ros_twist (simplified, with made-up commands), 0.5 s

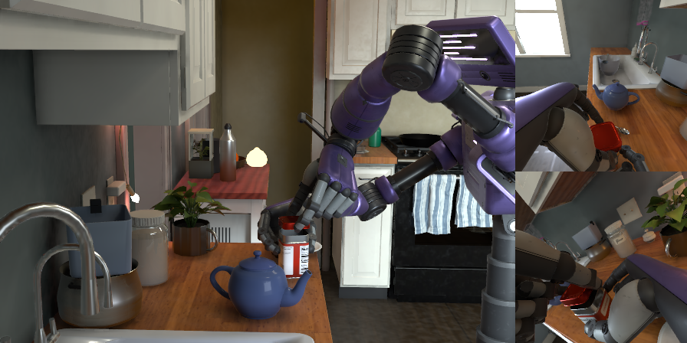R 676 425 73, -32 87 -37, 94 34 -1, 41, tips 27 34 217, 27 127 215, 11 77 111, -17 71 100, -38 72 90. L 666 433 157, 54 20 -82, 35 -94 0, 47, tips 26 -31 218, 26 -131 219, 11 -78 111, -18 -73 99, -38 -73 90. Camera 496 2158 608, 16 -97 -18, -99 -16 1

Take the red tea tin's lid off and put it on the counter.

right_twist: {linear: {x: 0.000, y: 0.000, z: 0.000}, angular: {x: 0.00, y: 0.00, z: 0.00}}
right_gripper: {position: 0.027}
right_thumb: {thumb_x: 0.000, thumb_y: 0.000, thumb_z: 0.000}
right_index: {index_x: 0.000, index_y: 0.000, index_z: 0.000}
right_middle: {middle_x: -0.001, middle_y: 0.003, middle_z: -0.003}
right_ring: {ring_x: -0.001, ring_y: 0.005, ring_z: -0.002}
right_little: {little_x: -0.001, little_y: 0.002, little_z: -0.001}
left_twist: {linear: {x: -0.001, y: -0.001, z: 0.003}, angular: {x: 0.00, y: 0.00, z: 0.00}}
left_gripper: {position: 0.033}
left_thumb: {thumb_x: 0.001, thumb_y: -0.002, thumb_z: 0.000}
left_index: {index_x: 0.000, index_y: 0.000, index_z: 0.000}
left_middle: {middle_x: 0.000, middle_y: 0.000, middle_z: 0.000}
left_ring: {ring_x: 0.001, ring_y: -0.003, ring_z: -0.003}
left_little: {little_x: 0.000, little_y: 0.000, little_z: 0.000}
